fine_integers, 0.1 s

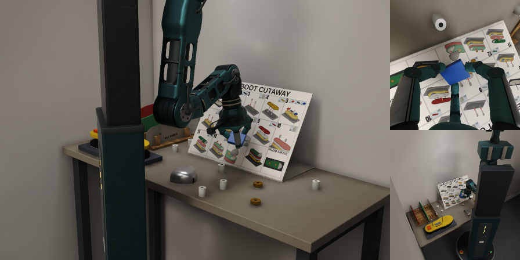R 284 190 172, 28 56 -78, 7 80 60, 47, tips 0 -31 152, 27 15 152, -29 17 152. Base. Camera -245 -1390 662, 23 94 -27, 97 -24 0
28417,18975,17189,2338,27405,8970,4679,0,-3102,15205,2683,1549,15161,-2866,1655,15191,0,0,0

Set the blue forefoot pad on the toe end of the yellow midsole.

25479,23555,17239,5668,26759,10132,3224,0,-2046,14848,1675,981,14815,-1667,555,14691,-2,0,1
